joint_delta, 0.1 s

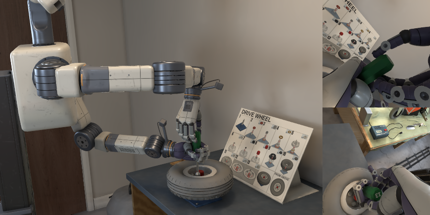R joints 89 22 -98 83 95 -98 -163, 550 -101 1107, 24 24 -94, -68 -65 -34, 31, tips 15 24 124, 21 70 125, 4 70 125, -13 70 121, -28 70 110. L joints 17 2 -44 81 -22 -6 127, 565 -157 1053, 23 -97 -3, -97 -23 6, 10, tips 15 -7 125, 19 -32 83, 6 -33 82, -9 -30 79, -18 -32 71. Torso joints 881. Base. Camera 85 -1429 1562, 24 94 -24, 96 -26 -6

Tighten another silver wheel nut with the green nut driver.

R487500519481529506648495t500501500i500499500m500496500r500496500l500497500 L500500500500500500500499t500500500i500500500m500500500r500500500l501500501 B500500500
